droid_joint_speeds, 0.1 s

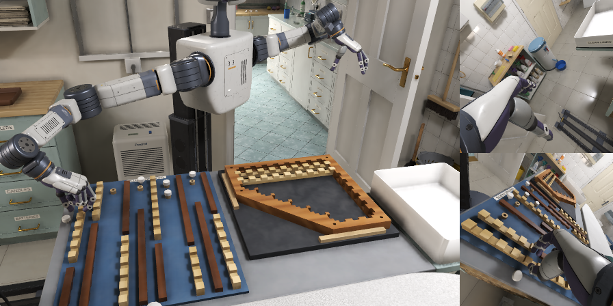R joints 105 128 -99 67 116 -100 -106, 79 -705 58, 0 0 -100, 67 74 0, 23, tips 15 28 124, 23 66 125, 6 66 125, -10 40 66, -21 39 60. L joints 104 71 -72 129 77 -100 70, 450 300 279, 1 0 -100, -96 -30 0, 96, tips 15 12 123, 21 -106 124, 4 -106 125, -13 -107 122, -28 -104 102. Torso joints 677. Base. Camera 921 -1163 700, -51 72 -48, 81 58 1

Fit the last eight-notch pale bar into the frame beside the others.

[0.09, 0.01, -0.17, -0.05, -0.03, 0.08, -0.09, 0.76, 0.000, 0.000, 0.000, 0.000, 0.000, 0.000, 0.000, 0.000, 0.000, 0.000, 0.000, 0.000, 0.000, 0.000, 0.000, 0.00, 0.00, 0.00, 0.01, 0.00, 0.00, 0.00, 0.00, 0.000, 0.000, 0.000, 0.000, 0.000, 0.000, 0.000, 0.000, 0.000, 0.000, 0.000, 0.000, 0.000, 0.000, 0.000, -0.001, 0.000, 0.000, 0.00]
